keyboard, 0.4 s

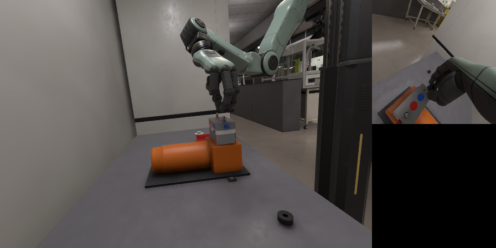R 101 46 486, -1 100 0, 34 1 -94, 17, tips 20 38 148, 30 74 149, 8 74 150, -13 51 67. Camera 260, -2 19 98, 100 10 0

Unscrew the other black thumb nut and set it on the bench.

> a16 f3 s27 e23 x15
